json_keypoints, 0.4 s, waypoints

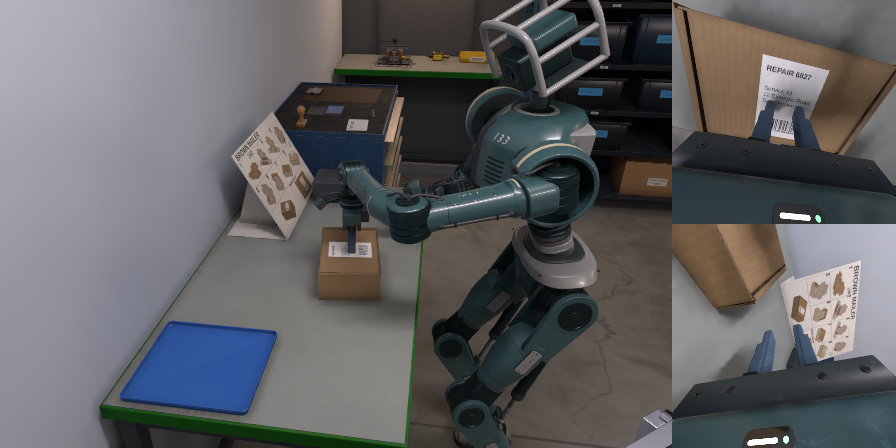R 363 -165 115, 92 -19 -35, 34 -8 94, 27. L 463 -3 92, 1 0 -100, -3 -100 0, 26. Base. Camera 502 1295 863, 0 -88 -48, -100 1 -1
{"right": {"points": [253.0, -141.7, 156.8, 355.3, -163.0, 93.3, 371.2, -166.6, 137.5]}, "left": {"points": [462.7, -3.7, 211.6, 462.7, -26.3, 91.5, 464.0, 19.7, 91.7]}, "base": [0.0, 0.0, 0.000]}

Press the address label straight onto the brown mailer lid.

{"right": {"points": [256.8, -154.9, 156.7, 355.2, -182.7, 87.0, 375.1, -188.9, 143.8]}, "left": {"points": [427.9, -2.6, 206.6, 427.6, -25.3, 86.6, 429.0, 20.7, 86.7]}, "base": [0.0, 0.1, 0.000]}
